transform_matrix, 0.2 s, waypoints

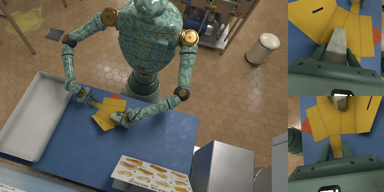R 463 -225 16, 2 67 -74, 100 -4 0, 35. L 513 -27 24, -1 -57 -82, -100 2 0, 65. Base. Camera 911 184 1292, -43 -8 -90, -31 95 7
right matrix: 0.027 0.999 0.025 0.463 0.744 -0.037 0.667 -0.225 0.668 0.000 -0.744 0.016; gripper: 0.035
left matrix: -0.016 -1.000 -0.010 0.513 -0.818 0.019 -0.574 -0.027 0.574 -0.001 -0.819 0.024; gripper: 0.065
base: 0.000 0.000 0.000

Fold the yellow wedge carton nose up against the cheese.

right matrix: 0.026 0.999 0.022 0.463 0.744 -0.034 0.668 -0.222 0.668 -0.001 -0.744 0.027; gripper: 0.033
left matrix: -0.017 -1.000 -0.003 0.514 -0.818 0.015 -0.576 -0.027 0.576 -0.007 -0.818 0.022; gripper: 0.057
